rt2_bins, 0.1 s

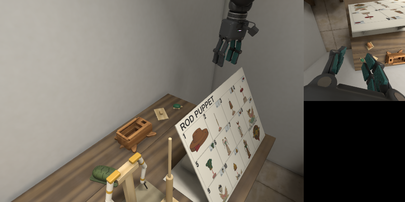R 632 -417 278, 7 4 -100, 52 85 7, 56. Camera 454 333 587, 48 -67 -57, -83 -56 -4

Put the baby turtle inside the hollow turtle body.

0 138 125 118 133 125 97 128
